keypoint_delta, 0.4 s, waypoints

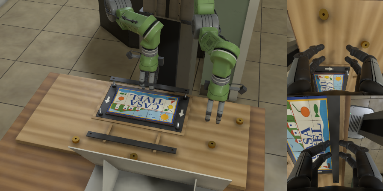R 28 938 1125, 0 100 0, 25 0 97, 19, tips 18 -18 146, 18 17 146, -18 17 146, -18 -18 146. L 258 924 951, 0 100 0, -25 0 -97, 55, tips 19 36 147, 18 -36 147, -18 -36 147, -18 36 147. Base. Camera 1004, 0 66 75, 100 -1 0

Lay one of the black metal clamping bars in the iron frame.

R502503500504499513496499484t500513495i500481492m500481492r500520492 L499500499501501506499500497t500500499i500500499m500500499r500499499 B500500500
